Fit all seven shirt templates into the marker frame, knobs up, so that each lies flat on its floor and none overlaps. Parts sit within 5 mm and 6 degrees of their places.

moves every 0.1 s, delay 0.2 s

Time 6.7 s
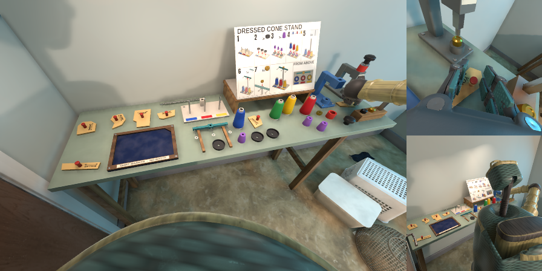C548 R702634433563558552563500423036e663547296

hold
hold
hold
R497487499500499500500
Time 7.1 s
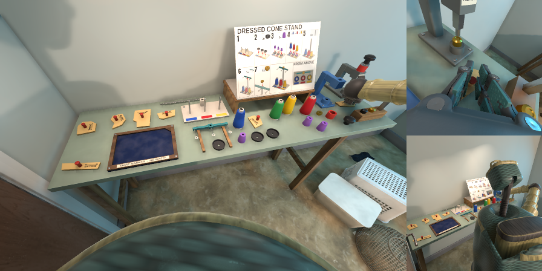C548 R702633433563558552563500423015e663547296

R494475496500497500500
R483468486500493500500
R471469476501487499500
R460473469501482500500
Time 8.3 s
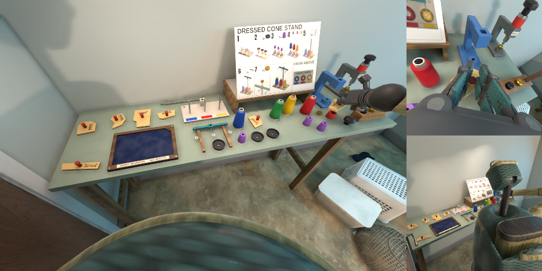C548 R658613403520556580597499476015e680544249

R437503471499478501500
R436503473499478500500
R435503474499477500500
R433503476499477501500
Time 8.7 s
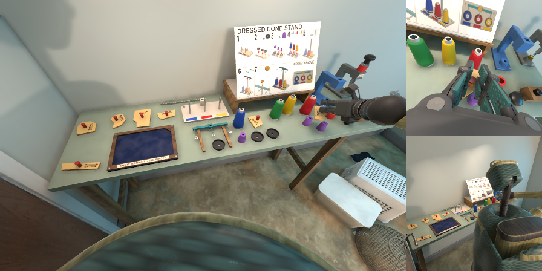C548 R631613390494556582600499507015e683548238

R433502479499477501500
R432502481499476500500
R432502482500476500500
R435502484500478501500
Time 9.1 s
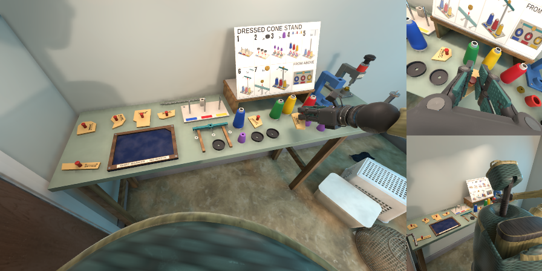C548 R603614380468557576592500539015e680540239

R440502487499479501500
R440501488499479500500
R434501488500477500500e452451552
R431502487500476500500e451461554
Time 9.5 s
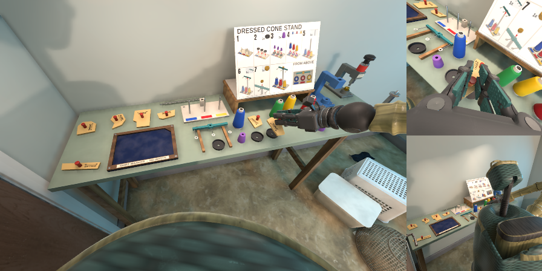C548 R576615374446557562575500566015e668518254

R432502488499476500500e449468554
R432502488499475500500e446473553
R431501487500475500500e444478552
R432502487500475500500e443483550
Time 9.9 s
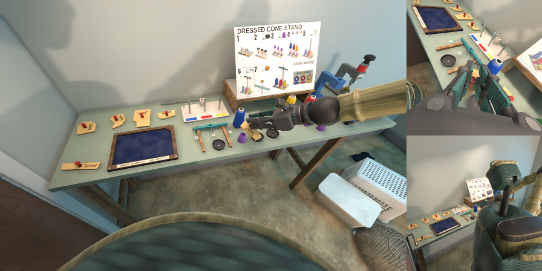C548 R548615368428557540548499588015e648501276

R432502488499475500500
R432503488499475500500
R432503487500475500500
R432504487500474500500
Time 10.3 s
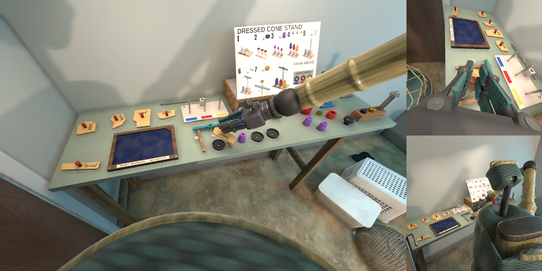C548 R519616363419558511514500599015e623492297

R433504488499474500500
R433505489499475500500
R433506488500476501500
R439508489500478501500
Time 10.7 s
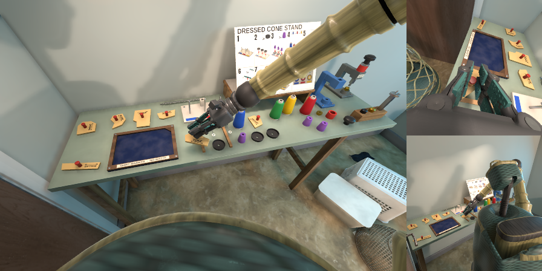C548 R490617358421558480476500597015e596491315

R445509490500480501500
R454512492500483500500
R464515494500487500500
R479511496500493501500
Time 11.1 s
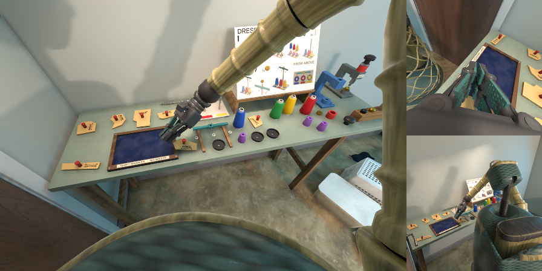C548 R465620353431558456446500584006e569497327

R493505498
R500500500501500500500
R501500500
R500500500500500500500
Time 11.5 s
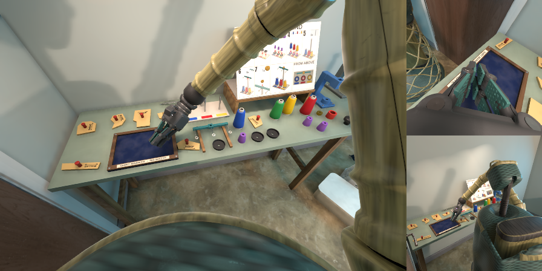C548 R457624352436557449438500579006e558502332

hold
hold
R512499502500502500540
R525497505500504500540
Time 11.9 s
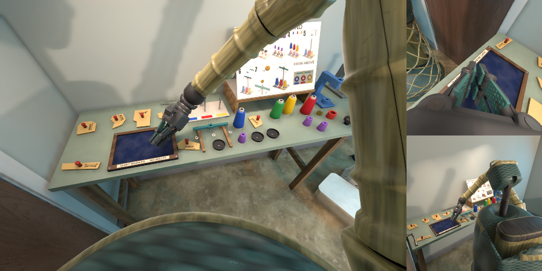C548 R457624352436557449438500578006e558502332

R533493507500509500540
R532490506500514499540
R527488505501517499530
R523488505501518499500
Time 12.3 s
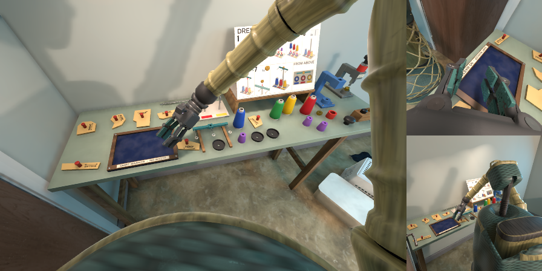C548 R468622354431558456446500584055e566500330

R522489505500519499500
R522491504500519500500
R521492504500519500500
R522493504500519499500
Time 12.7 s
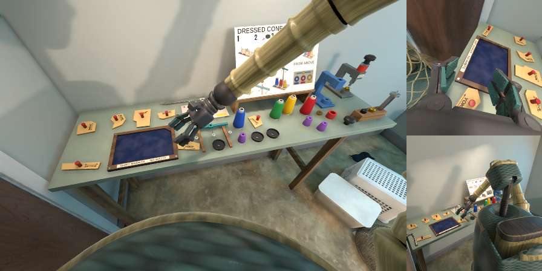C548 R478618356422559477471500596074e582494322

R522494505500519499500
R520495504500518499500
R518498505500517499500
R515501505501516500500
